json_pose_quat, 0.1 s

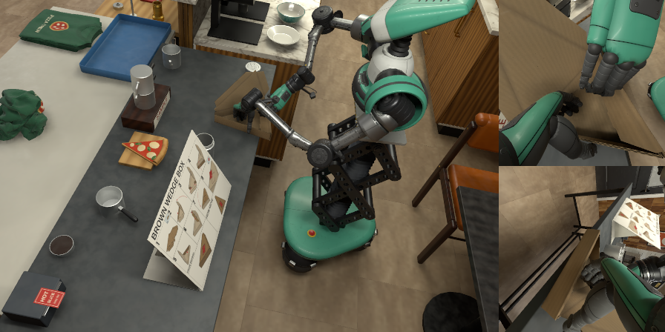R 437 -53 934, 68 -31 -66, 20 95 -24, 86, tips 15 -12 123, 18 91 125, 4 86 125, -12 87 122, -27 89 109. L 506 44 904, -5 15 -99, -32 93 16, 75, tips 15 -4 124, 21 -98 125, 5 -90 125, -12 -90 122, -28 -92 108. Base. Camera 482 1262 2096, -1 -64 -77, -99 -11 10
{"right": {"position": [0.437, -0.053, 0.934], "rotation": [0.383, 0.046, 0.910, -0.153], "gripper": 0.086, "thumb": [0.015, -0.012, 0.123], "index": [0.018, 0.091, 0.125], "middle": [0.004, 0.086, 0.125], "ring": [-0.012, 0.087, 0.122], "little": [-0.027, 0.089, 0.109]}, "left": {"position": [0.506, 0.044, 0.904], "rotation": [0.011, 0.163, -0.983, -0.080], "gripper": 0.075, "thumb": [0.015, -0.004, 0.124], "index": [0.021, -0.098, 0.125], "middle": [0.005, -0.090, 0.125], "ring": [-0.012, -0.090, 0.122], "little": [-0.028, -0.092, 0.108]}, "base": [0.000, 0.000, 0.000]}

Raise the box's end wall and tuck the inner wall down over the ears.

{"right": {"position": [0.433, -0.057, 0.928], "rotation": [0.369, 0.109, 0.901, -0.202], "gripper": 0.075, "index": [0.021, 0.078, 0.126], "middle": [0.004, 0.074, 0.125], "ring": [-0.012, 0.075, 0.122], "little": [-0.027, 0.077, 0.109]}, "left": {"position": [0.508, 0.049, 0.889], "rotation": [0.019, 0.149, -0.983, -0.106], "gripper": 0.078, "thumb": [0.015, -0.003, 0.125], "index": [0.022, -0.098, 0.125], "middle": [0.002, -0.095, 0.127]}}
